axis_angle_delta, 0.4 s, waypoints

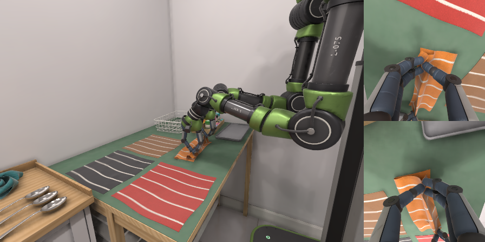R 488 -92 829, 0 0 -100, -99 14 0, 0, tips 0 -7 142, 12 5 144, -12 5 145. L 487 107 826, 0 0 -100, 99 12 0, 0, tips 0 4 145, 12 -9 146, -12 -8 147. Base. Camera 209 728 1127, 45 -86 -25, -89 -45 -4

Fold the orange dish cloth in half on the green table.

right position: 1.6 -0.1 -1.3; thumb: 0.0 0.9 -0.4; index: 0.0 -0.6 -0.2; middle: 0.0 -0.9 -0.4
left position: 1.5 0.1 -1.3; thumb: 0.0 -2.1 -1.3; index: 0.0 1.7 -0.7; middle: 0.0 1.9 -0.9
base: 0.0 0.0 0.0
